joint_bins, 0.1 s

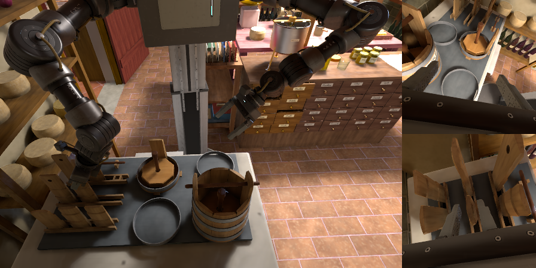R joints 86 25 -138 81 -72 -11 68, 499 -448 154, -7 -57 -82, -99 12 0, 31. L joints 78 43 -117 121 -13 -10 -114, 416 75 255, 11 -76 -64, -99 -14 0, 110. Torso joints 935. Base. Camera 973 -92 774, -71 10 -70, 16 99 -1

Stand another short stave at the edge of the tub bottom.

126 128 130 125 128 127 126 73 128 128 128 128 128 128 128 255 128 128 128 128
